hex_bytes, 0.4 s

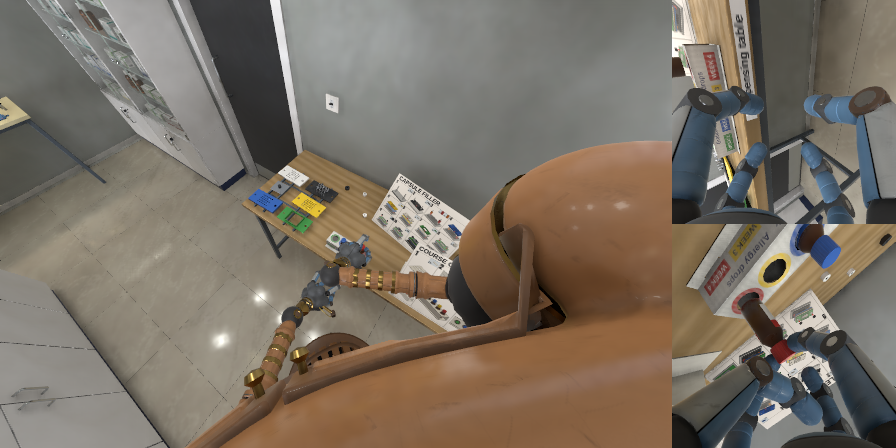R 118 918 465, 48 57 67, 33 -82 47, 0, tips 0 34 121, 19 -1 180, 0 45 179, -19 0 180. L -31 1071 352, 48 57 66, 34 58 -74, 69, tips 0 44 179, 45 0 178, 0 -45 179, -44 0 179. Base. Head -25 57. Camera 1853, 0 84 54, 100 0 0

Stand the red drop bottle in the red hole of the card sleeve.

7FF74987A800800800FFC800800800800800800800800800800800800800800800800800800A44800800800800800800800800800800800800800800800800800
